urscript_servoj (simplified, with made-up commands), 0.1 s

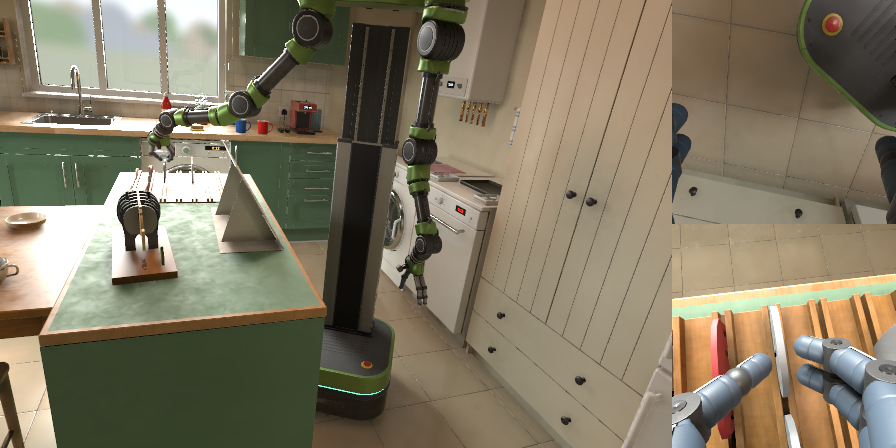R joints 94 36 45 -9 -36 141, -54 -901 977, -55 -15 -82, -43 90 12, 16, tips 0 -17 146, 12 16 146, -12 16 147. L joints 35 -9 40 0 -66 0, 144 266 629, 8 5 -100, -82 -56 -10, 126, tips 0 75 145, 12 -74 147, -12 -74 147. Torso joints 803. Base. Camera 1662 183 1427, -93 -15 -34, -19 98 9
right: servoj([1.6439, 0.6275, 0.7789, -0.1578, -0.6267, 2.4629])
right: rq_move(223)
right: set_thumb([0.000, -0.017, 0.146])
right: set_index([0.012, 0.016, 0.146])
right: set_middle([-0.012, 0.016, 0.147])
left: servoj([0.6130, -0.1502, 0.6996, -0.0068, -1.1513, -0.0080])
left: rq_move(0)
left: set_thumb([0.000, 0.075, 0.145])
left: set_index([0.012, -0.074, 0.147])
left: set_middle([-0.012, -0.074, 0.147])
set_torso([0.803])
set_base([0.000, 0.000, 0.0000])

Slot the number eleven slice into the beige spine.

right: servoj([1.6429, 0.6672, 0.6413, -0.1826, -0.5301, 2.4934])
